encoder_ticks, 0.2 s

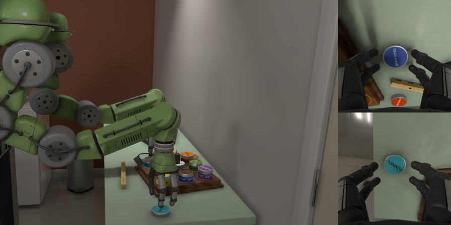R joints -6 -34 84 60 124 143 29, 437 -161 58, 0 0 -100, -18 98 0, 64, tips 18 -40 146, 18 40 147, -18 40 147, -18 -40 146. L joints 15 -18 74 49 50 -134 -61, 480 306 31, 0 0 -100, 9 100 0, 64, tips 18 40 146, 18 -40 147, -18 -40 146, -18 40 147. Torso joints 722. Base. Camera 274 -1037 515, 19 96 -21, 98 -19 4
1980,1666,3001,2732,3456,3672,2382,64,18,-40,146,18,40,147,-18,40,147,-18,-40,146,2220,1848,2891,2609,2612,523,1358,64,18,40,146,18,-40,147,-18,-40,146,-18,40,147,722,0,0,2048

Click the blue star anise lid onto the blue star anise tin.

1980,1665,3001,2732,3455,3672,2382,64,18,-40,146,18,40,147,-18,40,147,-18,-40,146,2223,1845,2893,2611,2613,521,1357,64,18,40,147,18,-40,147,-18,-40,147,-18,40,147,722,0,0,2048
